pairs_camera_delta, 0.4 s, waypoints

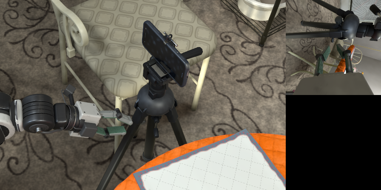R -49 81 1272, 80 15 58, 48 -74 -47, 24. Base. Camera 1845, 6 -59 -81

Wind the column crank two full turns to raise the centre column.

position x=+58 y=+30 z=+27 rotation rx=+22.8 ry=-12.8 rz=-1.0 | base forward=+0 left=+0 turn_left=+0.0
